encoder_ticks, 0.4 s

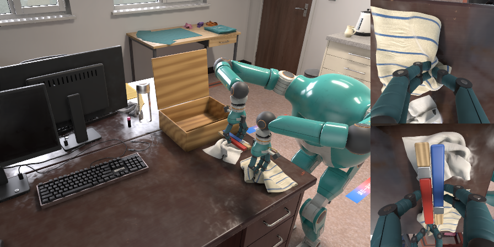R joints 125 70 -78 110 104 -90 -112, 486 -156 112, 0 0 -100, -100 -1 0, 42, tips 0 -29 145, 12 30 146, -12 30 146. L joints 130 45 -88 95 -78 81 77, 508 16 59, 0 0 -100, 100 1 0, 0, tips 0 5 143, 12 -8 146, -12 -8 146. Torso joints 322. Base. Camera 1255 599 810, -48 -72 -51, -83 55 1
3472,2842,1159,3305,3232,1025,773,42,0,-29,145,12,30,146,-12,30,146,3524,2562,1041,3129,1165,2965,2922,0,0,5,143,12,-8,146,-12,-8,146,322,0,0,2048

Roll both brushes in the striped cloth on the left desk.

3472,2842,1159,3305,3232,1025,773,28,0,-16,141,12,19,144,-12,19,144,3491,2525,1031,3030,1144,2952,2856,0,0,-6,138,12,3,141,-12,3,141,322,0,0,2048
